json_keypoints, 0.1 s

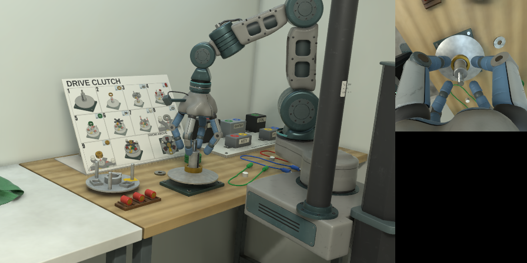R 399 184 939, 3 2 -100, 62 -79 0, 60, tips 0 -40 157, 39 0 157, 0 39 157, -39 0 158. Base. Camera -763 976 1315, 80 -55 -23, -55 -83 7
{"arm": {"points": [395.9, 182.3, 1058.8, 375.0, 215.8, 938.7, 424.0, 153.2, 939.1], "thumb": [0.0, -39.7, 157.0], "index": [39.3, 0.0, 157.2], "middle": [0.0, 38.9, 157.3], "ring": [-39.3, 0.0, 157.6]}, "base": [0.0, 0.0, 0.000]}

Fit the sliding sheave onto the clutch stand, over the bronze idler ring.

{"arm": {"points": [386.4, 190.2, 1114.3, 375.9, 228.4, 994.2, 431.7, 171.4, 997.7], "thumb": [0.0, -39.8, 157.0], "index": [38.8, 0.0, 157.1], "middle": [0.0, 39.0, 157.2], "ring": [-39.4, 0.0, 157.6]}, "base": [0.1, 0.0, 0.000]}
